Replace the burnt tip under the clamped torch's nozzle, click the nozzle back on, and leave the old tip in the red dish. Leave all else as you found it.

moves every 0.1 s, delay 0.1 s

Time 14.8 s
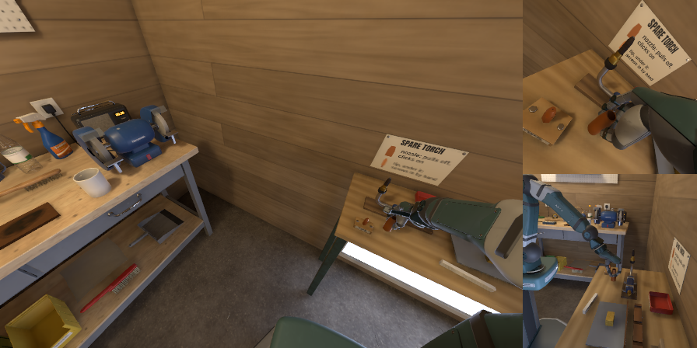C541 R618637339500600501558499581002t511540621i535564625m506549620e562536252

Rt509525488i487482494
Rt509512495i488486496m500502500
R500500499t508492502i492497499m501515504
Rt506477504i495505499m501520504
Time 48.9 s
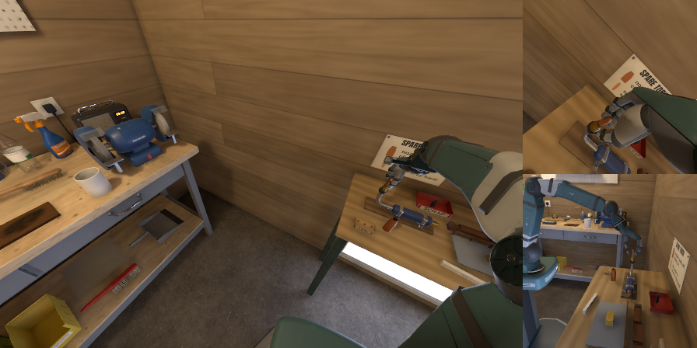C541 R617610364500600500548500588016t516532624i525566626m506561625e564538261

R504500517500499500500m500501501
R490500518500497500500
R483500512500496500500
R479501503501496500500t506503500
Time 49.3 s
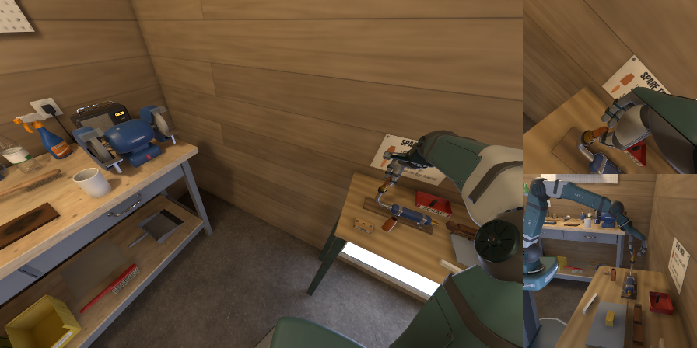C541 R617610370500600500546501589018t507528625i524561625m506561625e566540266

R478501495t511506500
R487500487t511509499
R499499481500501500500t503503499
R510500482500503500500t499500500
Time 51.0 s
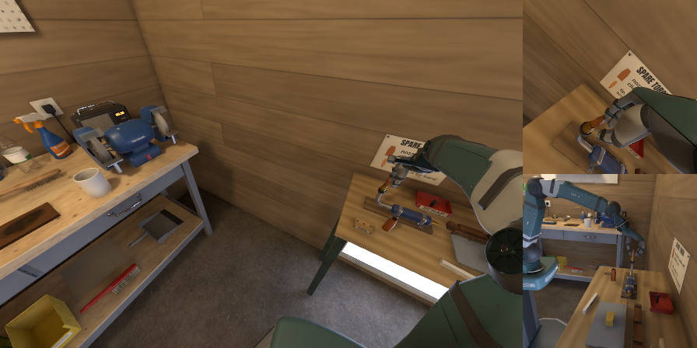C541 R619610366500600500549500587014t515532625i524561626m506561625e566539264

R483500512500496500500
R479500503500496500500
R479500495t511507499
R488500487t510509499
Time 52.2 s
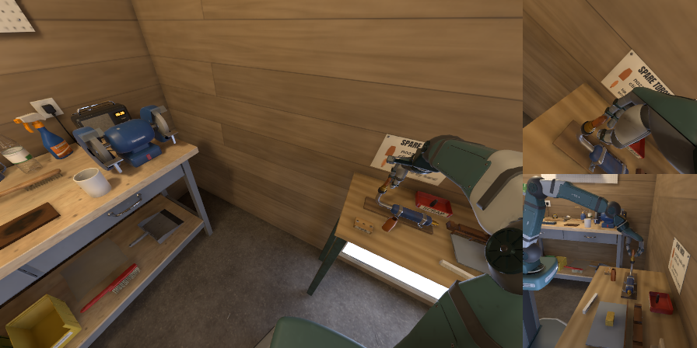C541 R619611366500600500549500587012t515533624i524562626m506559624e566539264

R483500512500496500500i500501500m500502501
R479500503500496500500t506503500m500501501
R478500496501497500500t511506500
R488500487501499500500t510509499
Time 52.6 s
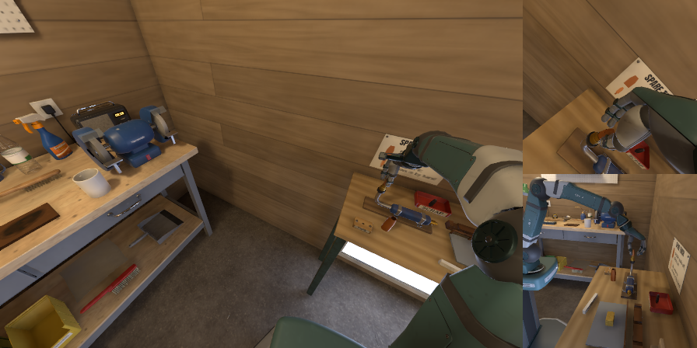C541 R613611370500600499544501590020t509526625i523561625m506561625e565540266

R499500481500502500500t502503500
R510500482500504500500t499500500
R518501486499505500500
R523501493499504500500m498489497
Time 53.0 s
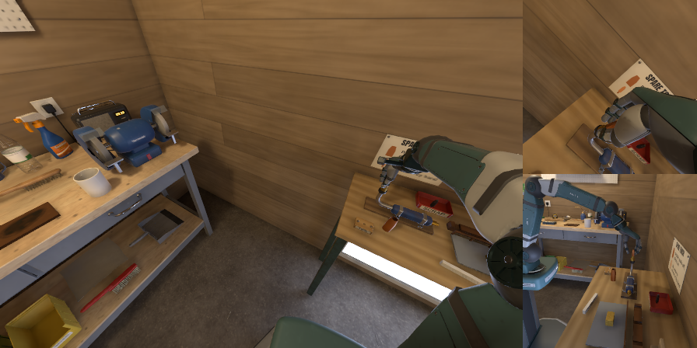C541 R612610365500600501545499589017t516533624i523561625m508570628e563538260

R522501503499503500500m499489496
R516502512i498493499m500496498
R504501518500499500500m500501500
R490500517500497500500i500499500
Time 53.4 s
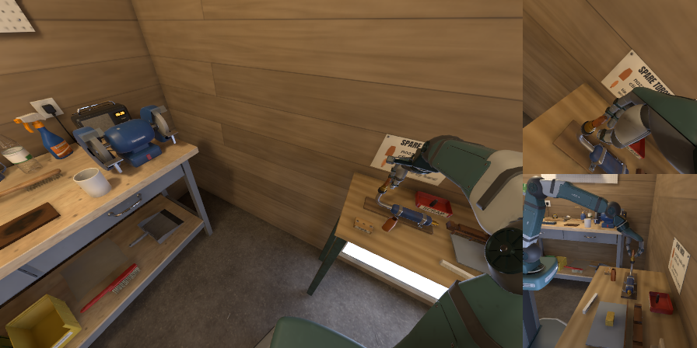C541 R619611366500600500549500587013t515533624i524562625m506559624e566539264

R483499511500496500500m500502501
R479500503501496500500t506503500
R478500496501497500500t511506499
R488500487500499500500t510509499
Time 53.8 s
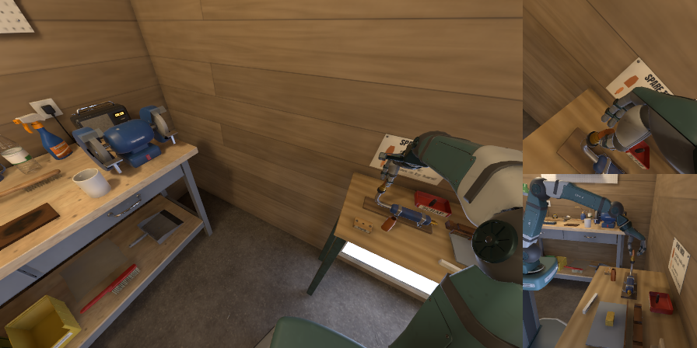C541 R613611370500600500544500590020t509526625i524561625m506561625e565540266

R499500481500501500500t502503499
R510500482500504500500t499500500
R518501486500505501500
R524502493499505501500m498489497
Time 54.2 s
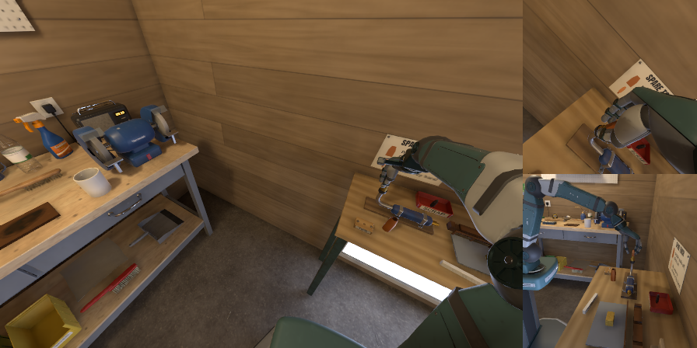C541 R611610365501600501544499590016t517534624i524561625m507569627e563538260

R523501503m498487496
R521501511i499501500m499489496
R516500515501500500500i499505501m500493497
R498501515500498500500m500501500
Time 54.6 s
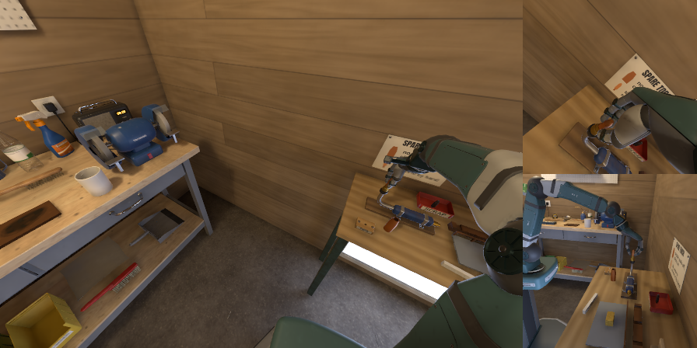C541 R618610366500600500548500588012t516533624i524560625m506559624e567539264

R481499512500496499500i499501500m501504501
R478500503500496500500m500504502
R478500497500496499500t513502501
R485501495499493496500t518502502m500501501
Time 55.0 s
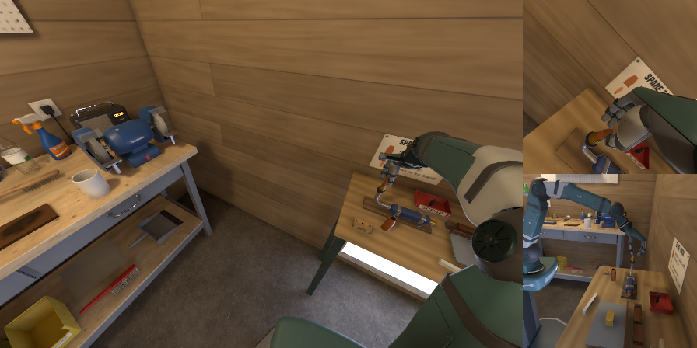C541 R613611371500600500544500590015t500531622i523562625m506560624e565540266

R499502495497490492500t513504500
R507502495496488491500t502501500
R505500496496487490500t498500500
R502499497497486490500
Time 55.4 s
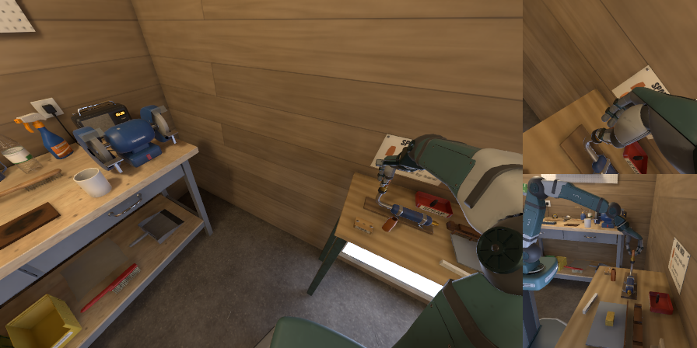C541 R612612368509600497532500595014t518533624i523562625m506561625e564539264

R502500497498488491500
R500500498499493494500
hold
R500500500
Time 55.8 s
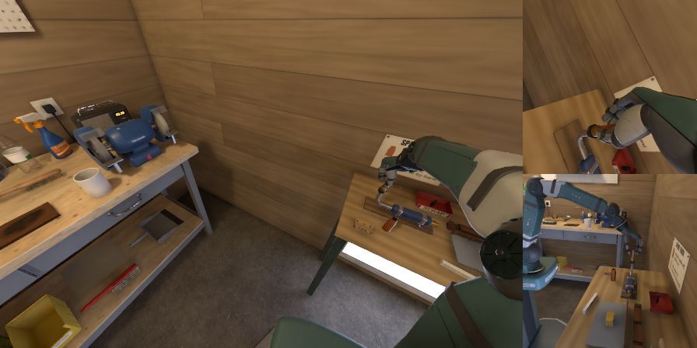C541 R613611367522597497516500599014t515532624i523562625m506561625e564538262

hold
Rt500505500i501496500m500495500
hold
Rt500505500i500496500m500495500
R500500500t500499500i500496500m500500499
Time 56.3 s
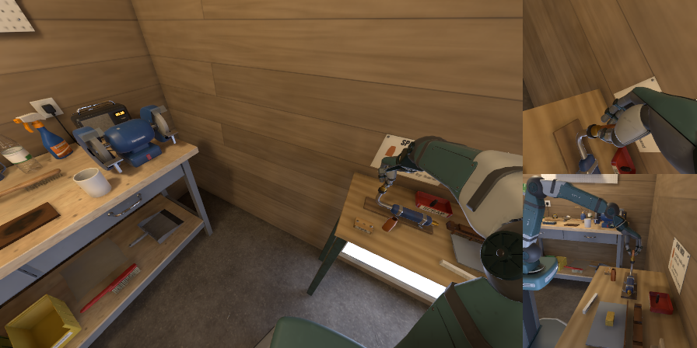C541 R613611367522597497516500599009t515535625i524559625m506559626e564538262

Ri500496500
Rt500500499i500496500
Ri500495500
Rt500502500i500498500
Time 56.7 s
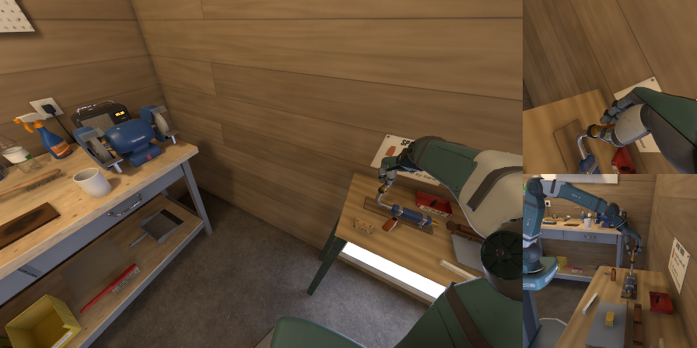C541 R613611367522597497516500599008t515534625i524555625m507560625e564538262

Rt502519494i498493497m499491496
Rt504533485i496487493m499484492
Rt503531485
R501500501500500500500t503531484i497490495m499482491
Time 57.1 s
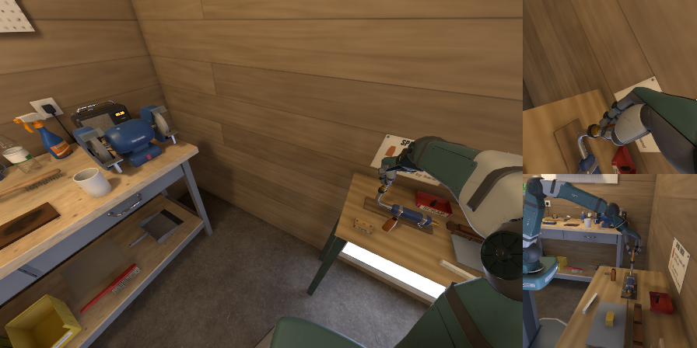C541 R613611367522597497516500599002t516537624i523550624m506559625e564538262

Rt503532482i497487493m498481490
Rt503536478i497485491m497479488
hold
Rt504536479i496484492m499478488
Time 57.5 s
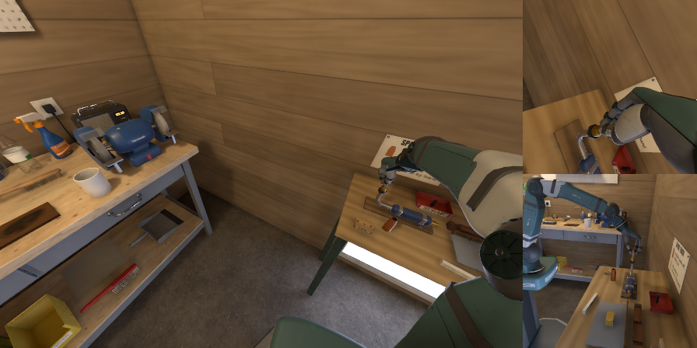C541 R613612367522597496516500599000t517542623i523549623m506558625e564538263

Rt504535479
hold
R502499499t504536478i496482490m499478487
hold
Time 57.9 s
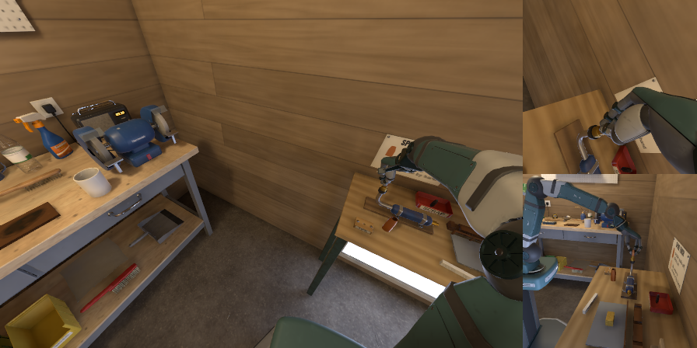C541 R613612367522597497516500599000t517542622i522549624m506557625e564538262

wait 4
R503499499500501501500
R504499500501506504500
R504498500502511508500t503536479i496483491m499477487
R505498499503514509500
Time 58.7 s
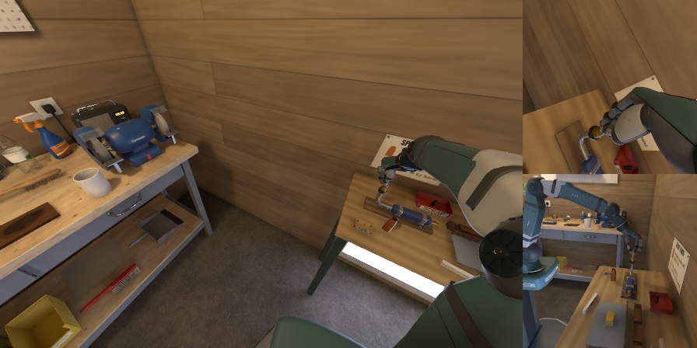C541 R613612368518598496521500598000t516542623i522549624m505557625e564539263

R505499499503514509500
R505499499503514509500
R505499499504514509500
R505499498504514508500t504538477i496483491
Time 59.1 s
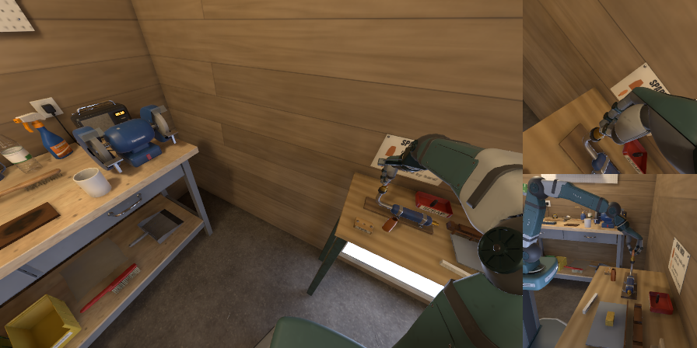C541 R613611368504600498539500592000t516541623i522548623m507557625e565539263

R505499498505514508500
R505500498505514508500
R505500497505514508500
R505500497506514508500
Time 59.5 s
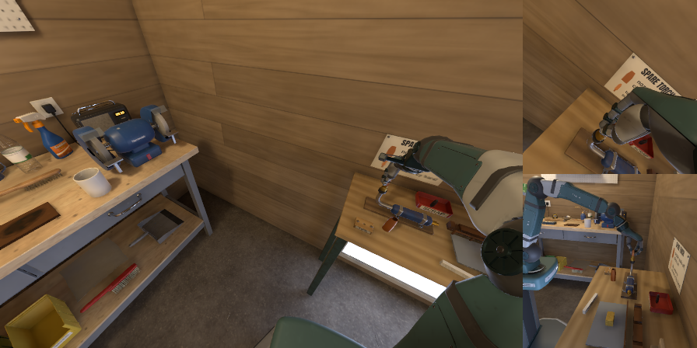C541 R613611368493600505555499583000t515541623i522547623m508558625e565539263

R505500497506513508500
R504500497503509505500
hold
R503500495t507537476i495482490m497479488
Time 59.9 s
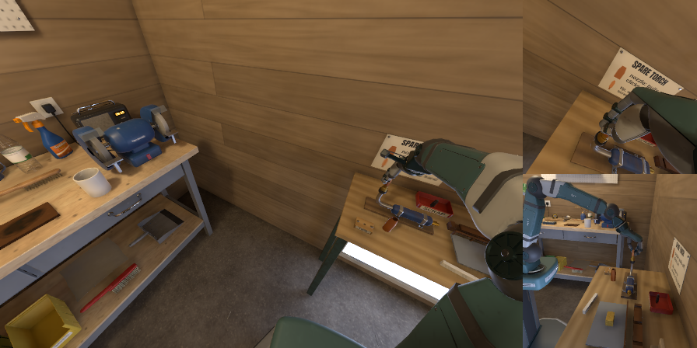C541 R614611368486598513566500575000t515545622i523549624m507556625e565538261

Rt506534477
Rt506532479i495481490m497481489
R502499495t503518490i497492496m498490494
Rt500491500i500511500m500508499
Rt499473503i502521501m500517500
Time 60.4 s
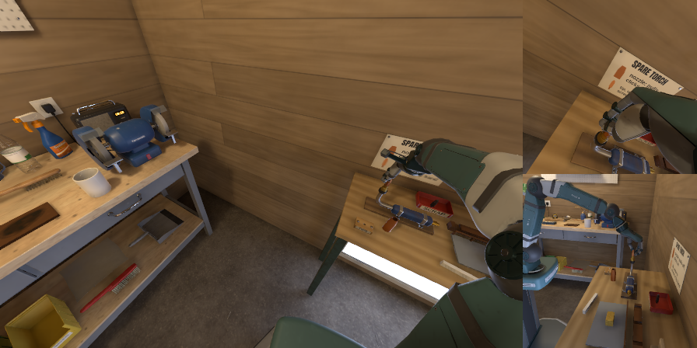C541 R614611368486598513567500575000t516548621i524551625m507556625e565538261

R502498495t499471504i500520501m500520501
Rt496471503i500516500
R501498500t498487501m499506501
R500491500500499500500t499497500
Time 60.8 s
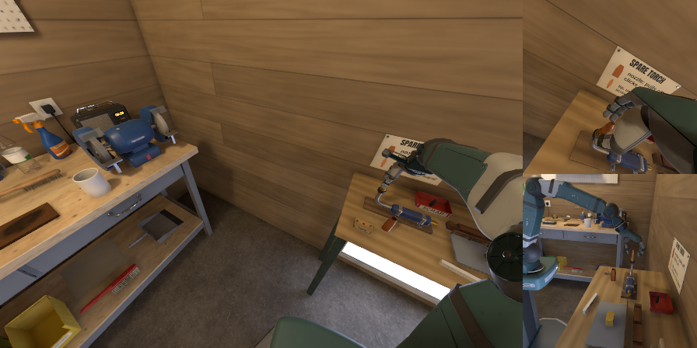C541 R614610368486598512567500574040t515519624i524573625m506576625e564538262

R499481498499498499500t500501500m500499500
R499471492498495497500
R499468484497493495500
R499477469496493494500
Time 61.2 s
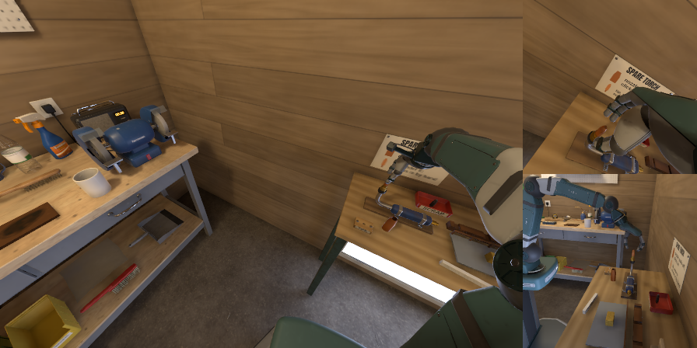C541 R614602365489599510563499577042t515518624i524575625m506575625e563538259

R500490456495493493500
R500501451494494493500
R499511453494495494500
R500527464496498497500
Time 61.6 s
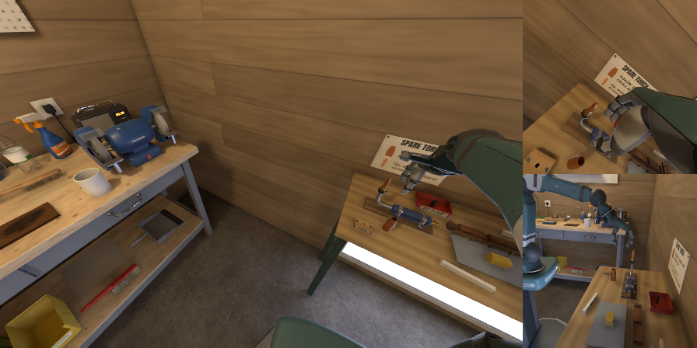C541 R614598350497600504557499582042t515518624i524575625m506575625e557535247

R501540476498501499500
R501543486
R501537490499501500500
R501526493500501500500
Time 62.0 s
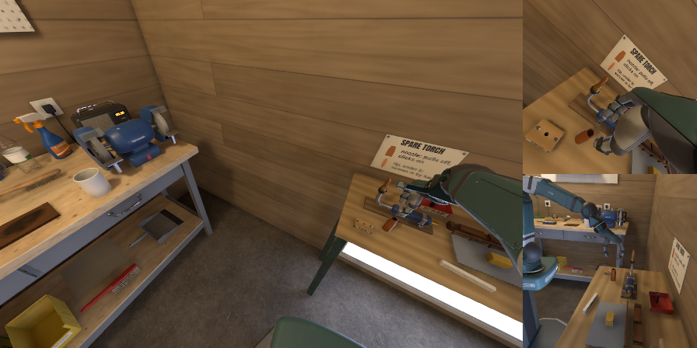C541 R614614338500600500556500583042t515518624i524575625m506575625e554535242

R501518496
R500510497
R500505498
R500502499
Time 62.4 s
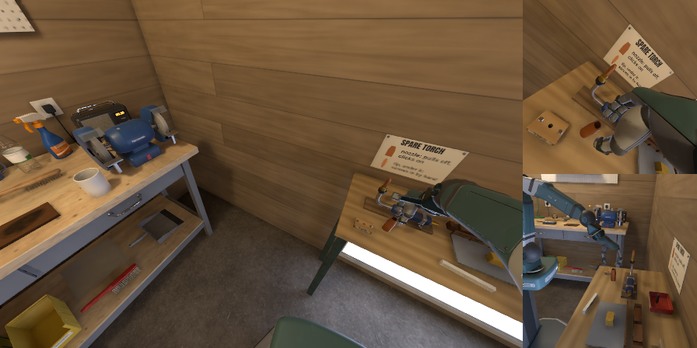C541 R614621337500600500557500582042t515518624i524575625m506575625e555535243

hold
hold
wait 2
R502505504t500505500i500496500m500495500
R503510508
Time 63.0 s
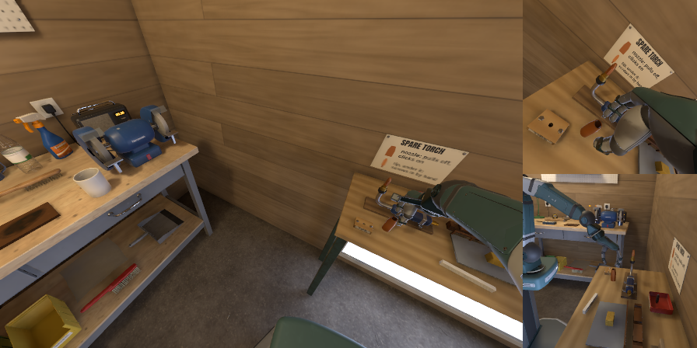C541 R614621337500600500557500582042t515518624i524575625m506575625e555535243

R503516509500499500500m500495500
R502518506t500504500i500496500m500495500
R502516503t500504500i500496500m500495500
R501514501500500500500m500495500
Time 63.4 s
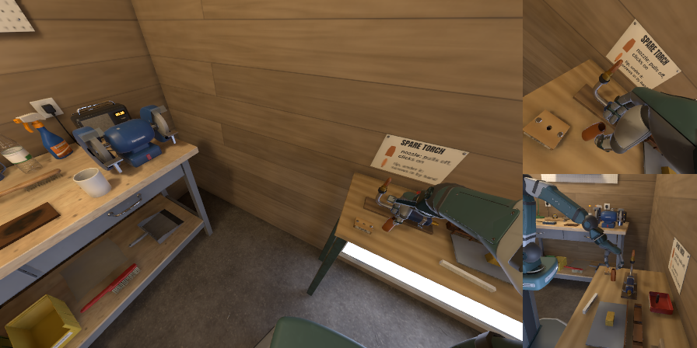C541 R615627340500600500556500583032t515523624i524570625m506570625e558535248

R500511500t500504500i500496500m500495500
R500508500t500504500i500496500m500495500
Rt500504500m500495500
Rt500504500i500496500m500501500
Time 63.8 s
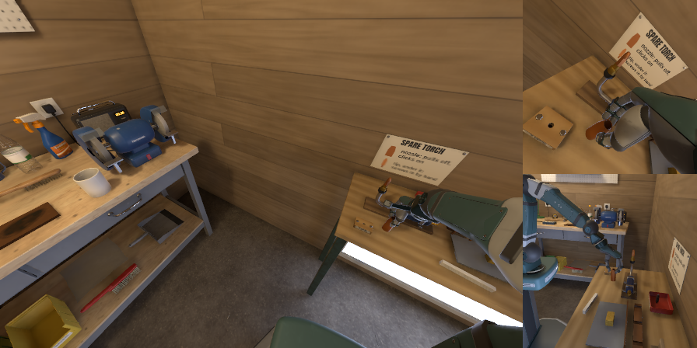C541 R616631340500600500556500583022t515528624i524565625m506564626e560536250

Rt500499500i499496501m500501500
Rt500500499i499501500m500499499
Rt500506498i499499499m500495498
Rt501511497i499497498m500493498
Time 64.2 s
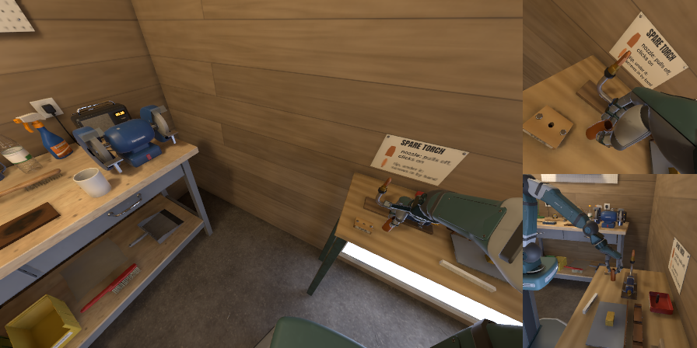C541 R616632340500600500556500583020t515528624i524563626m506563626e560536250

R500498500t501509498m500495499
R500495500t500509498m500495498
R500491500i500496499m500494498
R500488500
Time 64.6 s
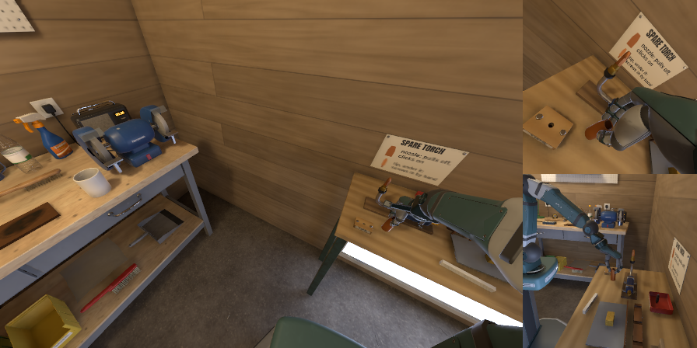C541 R616631340500600500556500583017t516530624i523563625m507562626e559536250

R500485500
R500485500t500510497i499496499m499494497
R500487500t500512497i499495499m499493497
R500490500t501513497m499492497
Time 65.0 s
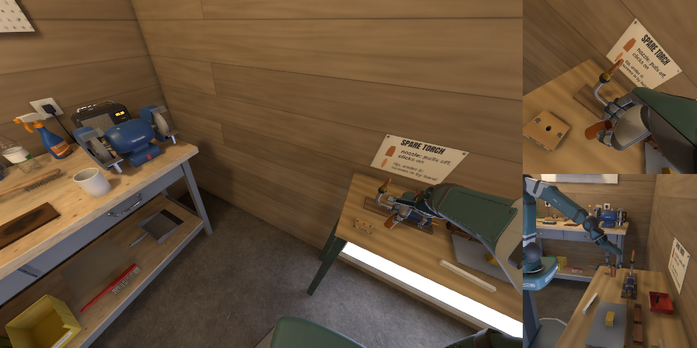C541 R616625340500600500556500583017t515530624i524563625m507561626e558535248

hold
R500498500i499494498
hold
hold
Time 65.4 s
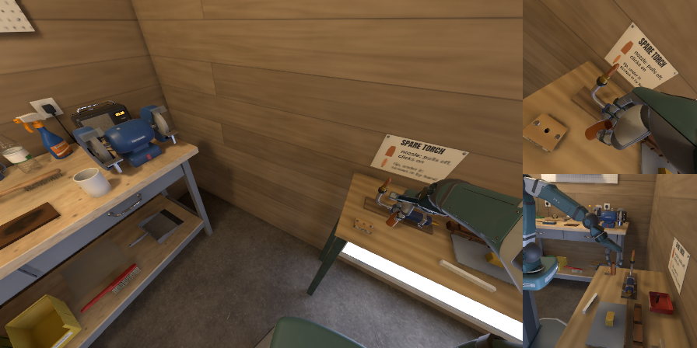C541 R616623340500600500556500583016t516531624i524563625m506561626e557535247

R500490500
R500479500
R500465500
R500456500
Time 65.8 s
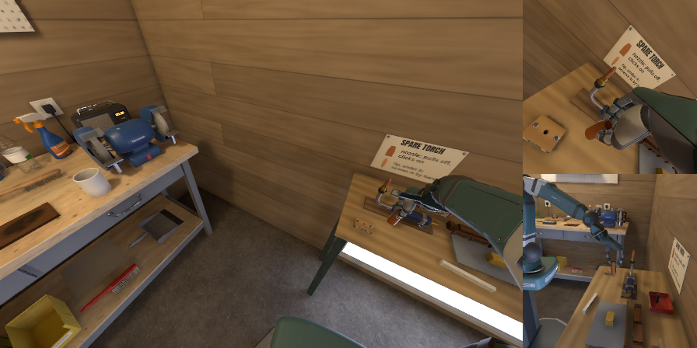C541 R616619340500600500556500583016t515531624i524562625m506561626e556535245

R500449500
R500446502
R500448511500498500500
R500454523500497500500
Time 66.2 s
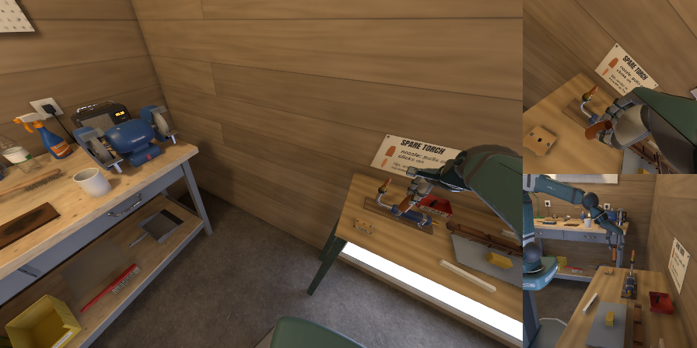C541 R616599340500600500556500583016t515531624i524562625m506561626e554535241

R501469537500495500500t500513496m500492496
R500486548500494500500
R500504551500494500500
R499518546500495500500
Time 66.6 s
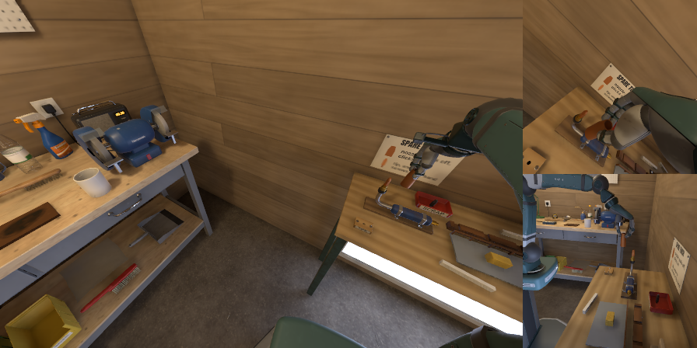C541 R616585354500600500551500586016t515531624i524562625m506561626e559536251

R499530529
R499537512
R498532501
R499523500
